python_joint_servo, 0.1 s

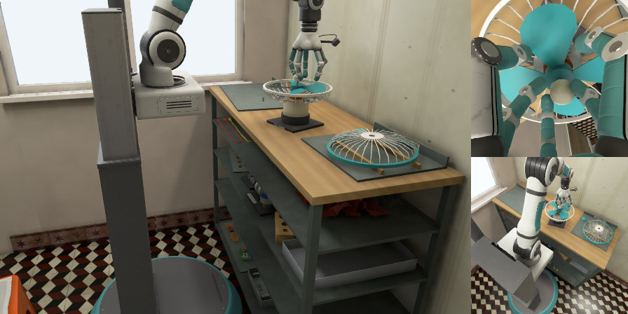R joints -9 21 101 -1 58 -168, 578 82 1088, -1 -2 -100, -100 4 1, 59, tips 0 -45 147, 54 -18 147, 22 26 148, -22 25 148, -10 -3 147. Torso joints 742. Base. Camera -49 -1188 1359, 25 88 -40, 96 -27 0
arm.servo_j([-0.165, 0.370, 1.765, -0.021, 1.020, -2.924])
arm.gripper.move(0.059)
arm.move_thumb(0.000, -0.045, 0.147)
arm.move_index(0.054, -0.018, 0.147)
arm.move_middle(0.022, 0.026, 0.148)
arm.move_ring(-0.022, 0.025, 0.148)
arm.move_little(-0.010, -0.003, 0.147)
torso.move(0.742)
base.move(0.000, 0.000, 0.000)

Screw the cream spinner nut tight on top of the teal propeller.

arm.servo_j([-0.170, 0.381, 1.763, -0.034, 1.019, -2.912])
arm.gripper.move(0.043)
arm.move_middle(0.016, 0.025, 0.147)
arm.move_ring(-0.016, 0.024, 0.147)
